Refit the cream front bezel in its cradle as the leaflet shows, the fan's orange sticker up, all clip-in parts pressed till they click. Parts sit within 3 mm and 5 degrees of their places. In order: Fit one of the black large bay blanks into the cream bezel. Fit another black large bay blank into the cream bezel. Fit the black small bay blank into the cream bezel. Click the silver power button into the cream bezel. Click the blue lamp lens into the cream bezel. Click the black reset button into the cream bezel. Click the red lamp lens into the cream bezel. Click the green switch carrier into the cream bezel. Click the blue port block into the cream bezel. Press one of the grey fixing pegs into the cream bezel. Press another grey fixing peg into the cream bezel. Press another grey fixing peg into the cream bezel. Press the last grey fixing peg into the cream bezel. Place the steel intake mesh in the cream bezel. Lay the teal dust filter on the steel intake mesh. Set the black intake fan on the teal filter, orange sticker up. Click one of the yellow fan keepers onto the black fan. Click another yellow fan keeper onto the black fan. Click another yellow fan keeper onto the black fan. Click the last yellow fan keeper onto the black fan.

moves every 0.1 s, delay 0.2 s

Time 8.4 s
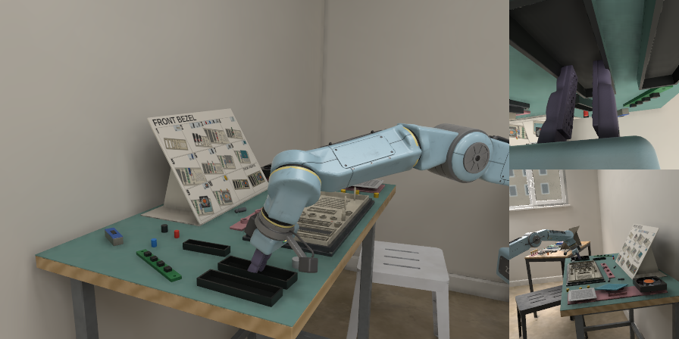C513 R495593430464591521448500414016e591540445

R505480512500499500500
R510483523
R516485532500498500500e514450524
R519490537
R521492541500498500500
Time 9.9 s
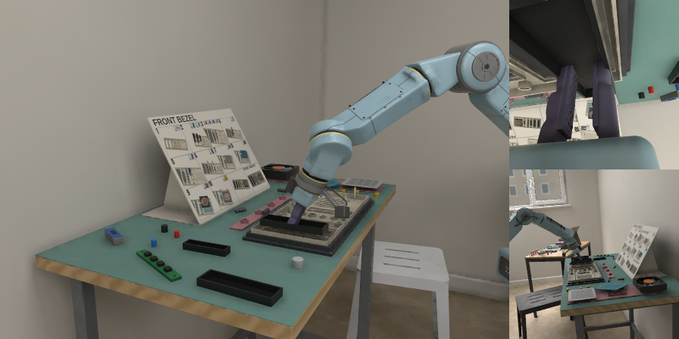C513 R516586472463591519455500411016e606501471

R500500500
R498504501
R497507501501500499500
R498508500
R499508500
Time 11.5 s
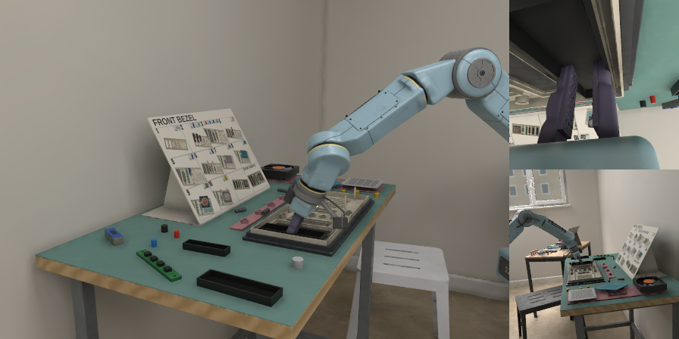C513 R515590472464591519455501411016e604503470

hold
R500500501
R500502501500500499492
R500502501500500499492
R500501500500500500493
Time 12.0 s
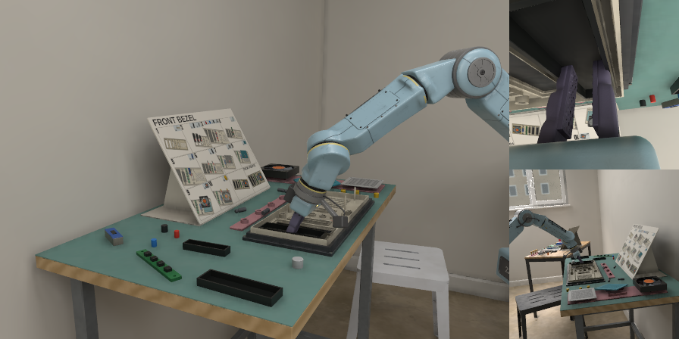C513 R515590472464591519455501411015e604503470

R500501499500500500504
R500499500
R501492501
R501484500501500500504
R499481491501500502500
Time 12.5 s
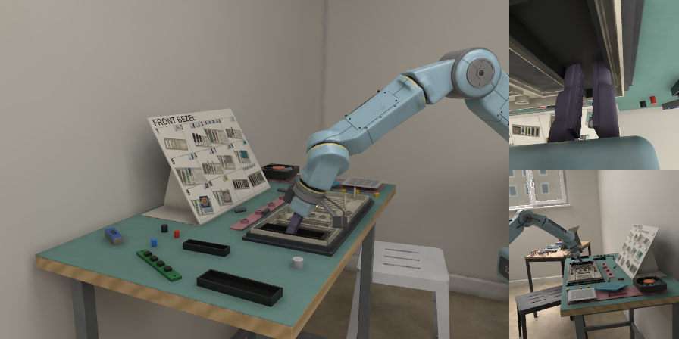C513 R515589472464591519455501411010e605503471

R495483478502500504508
R493491465503500506500
R492499456504501507512
R490501452504501508500
R490500451504501509515
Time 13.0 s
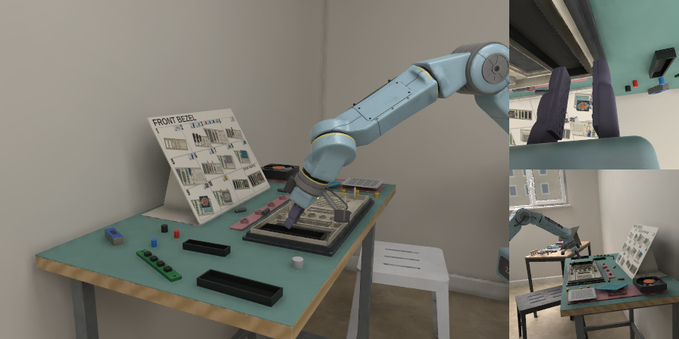C513 R512582459457587523455501411028e607502460

R491500453504501509500e501514464
R491500452504500508512
R490499453504500508500
R491499452504501509505
R491498452504501509500
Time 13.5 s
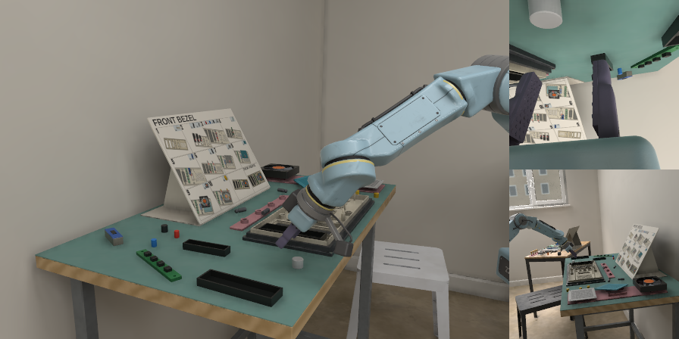C513 R507582432444577530454500411051e607511439

R491497453504501508500
R491497455504501508500
R492498460504500508500
R495505473503500505500
R497511487501500502500
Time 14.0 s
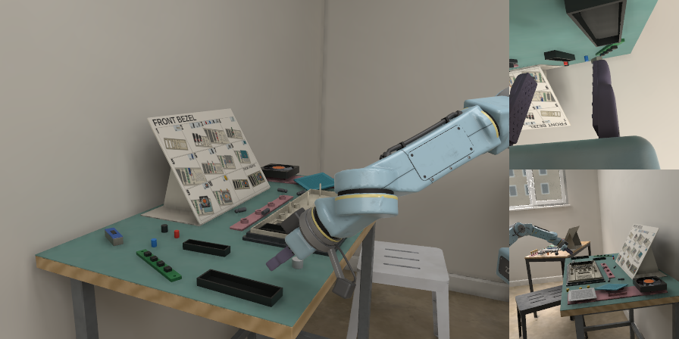C513 R502580410435567536452500412055e608523425

R498509497
hold
hold
R500500500
R500501500501500501500
R501502499504500506500
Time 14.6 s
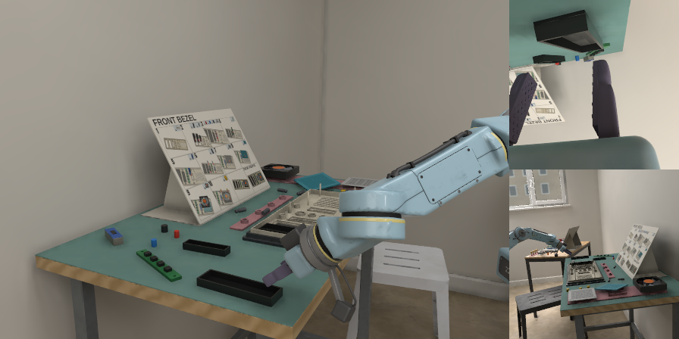C513 R501583404432564537452500412055e607531420

R502503498506500512500
R502504497509500517500
R502504497511500519500
R503505496511500520500
R503504497509500518500
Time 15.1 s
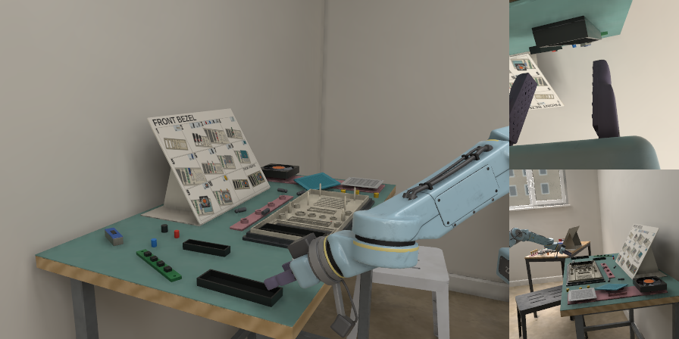C513 R502585404423549542452500412055e612534413

R500508499507500514500
R497512501505500509500
R496513503503500505500
R496511502
R498506501
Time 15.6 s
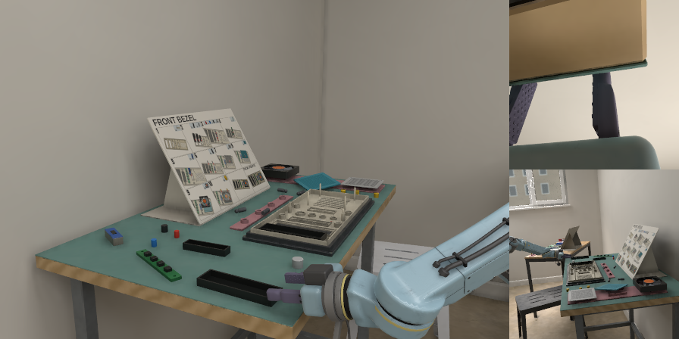C513 R502590402413518547453500412055e619550401

R499503501
hold
hold
R501500500500501500492
R502499501500501500460
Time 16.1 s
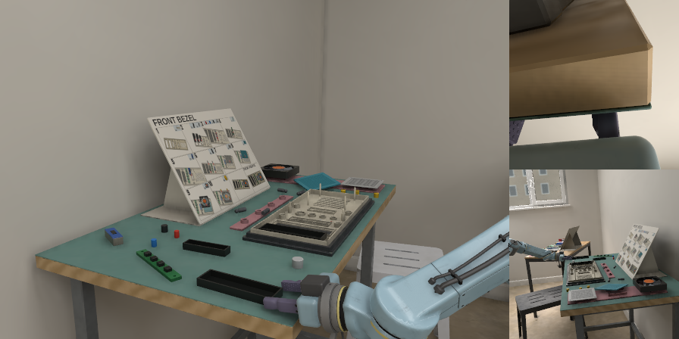C513 R501592403413517547453500412055e618552401

R501500501500500500460
R500500500500500500460
R500500500500500500490
R500498500500500500490
R500489500500500500490
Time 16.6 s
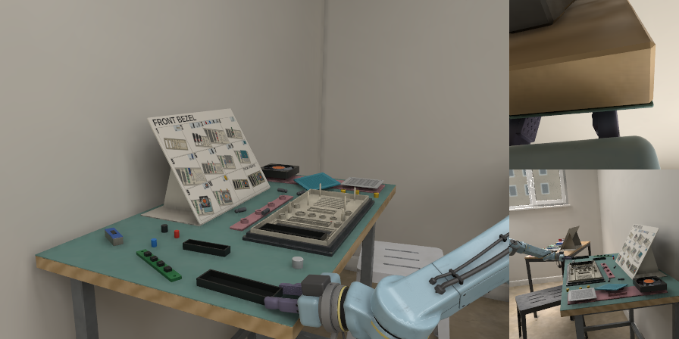C513 R502592403414517547452500412041e618552401

R500480500
R501473501500499499500
R502472504499499496500
R505474513496498488500
R507480521495497480500
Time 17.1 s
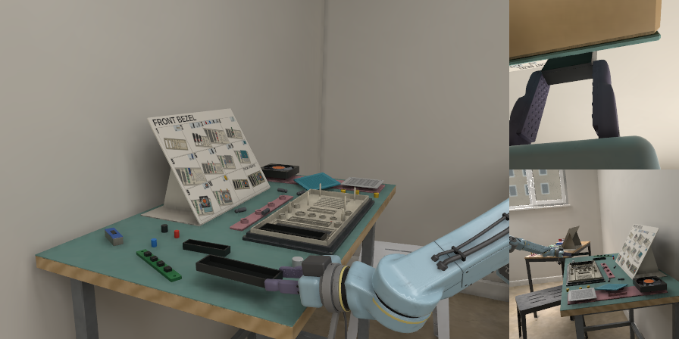C513 R502583403413518547453501412041e619546401

R509481525496495475500
R510482524498493474500
R509482523500491474500
R507483521502489475500
R505485519504486476500
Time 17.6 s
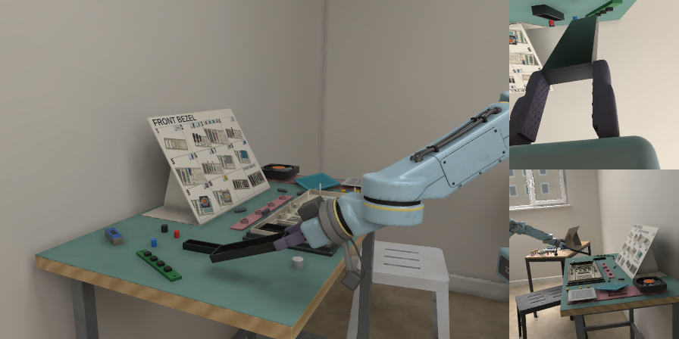C513 R506571415424553538463513408041e618518417

R505486518506484477500e486483544
R503488518507482479500e486489541
R502489519508480479500
R501490518509478480500
R500491516510477481500
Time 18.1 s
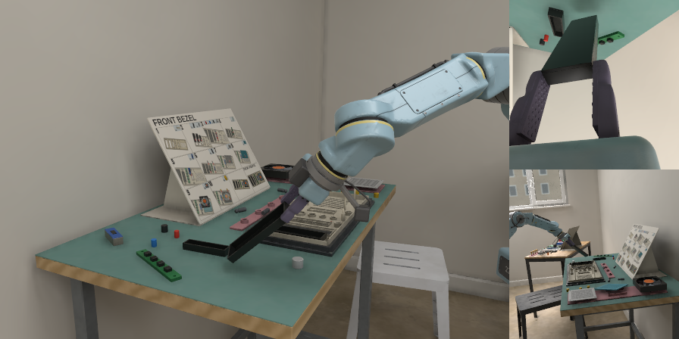C513 R509564426444579526500532405041e611505442

R499492516511476482500
R498493516512474483500
R497493517513473484500
R495494516514472485500
R494496515514472486500
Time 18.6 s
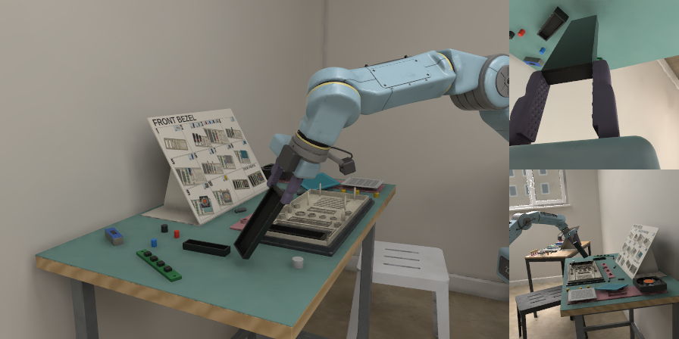C513 R509559435463590523552541425041e604508452

R493497515515472487500
R492497515515472488500
R491497514516472490500
R490498514516472491500
R489498513517472493500
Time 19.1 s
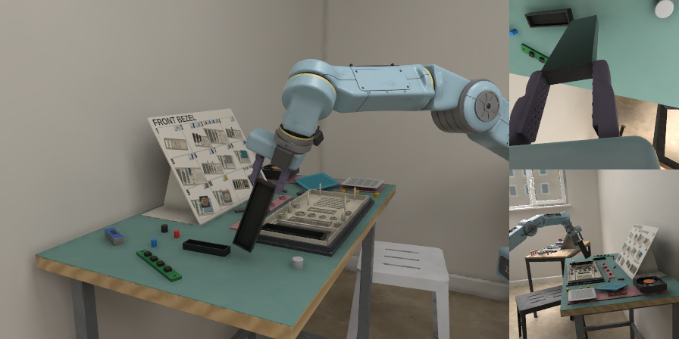C513 R505557443472591532589536474041e597519452

R488499513517473494500
R488498513517474496500
R486499513517474498500
R486500512517475499500
R485501511517475501500
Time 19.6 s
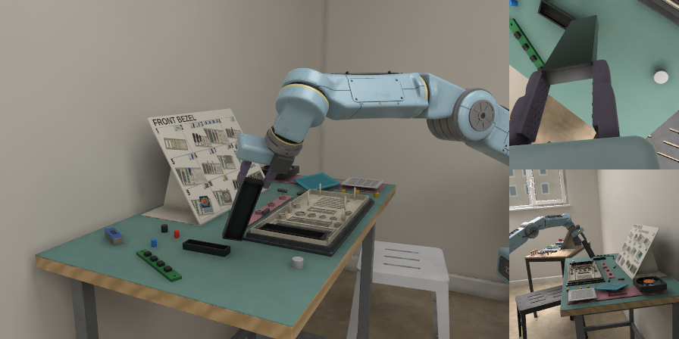C513 R499556451463582545592524532041e595523452

R485501510516475502500
R485499510515476504500
R484500509514476506500
R483500509513477508500
R483500510513477510500
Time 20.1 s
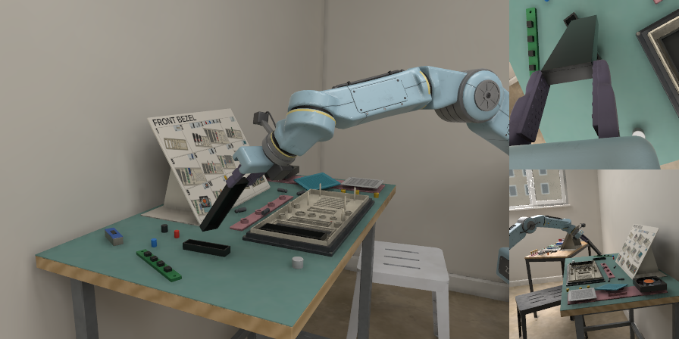C513 R491556457440566546566509575041e599514456

R486505508510479510500e504490512
R490512506506484508500
R493519503504490505500
R497522500
R500517500
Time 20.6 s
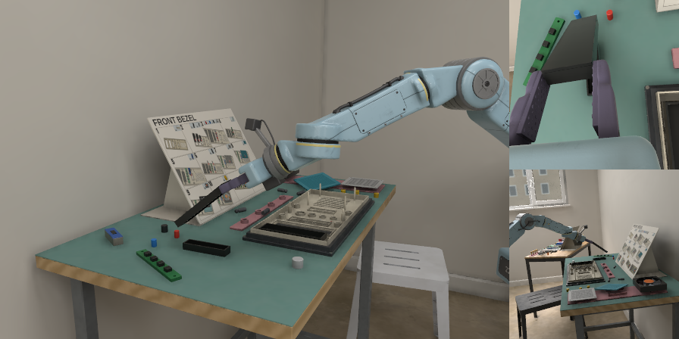C513 R483560461417547530534500594041e601509461

hold
R500501500
hold
hold
R500506500
R500512500499500500500
